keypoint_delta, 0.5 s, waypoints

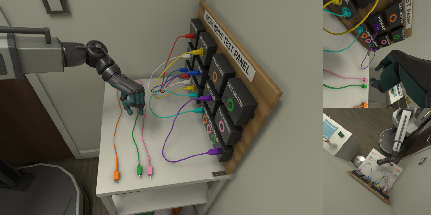R -77 491 449, 11 87 -48, 94 -24 -22, 10, tips 15 27 121, 15 67 123, 6 37 87, -9 32 78, -18 32 70. Base. Camera 644, 2 72 69, 100 -2 0

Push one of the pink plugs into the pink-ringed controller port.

R534624436499448433493461451t499501500i500500500m500500500r500500499l500500500 B500500500
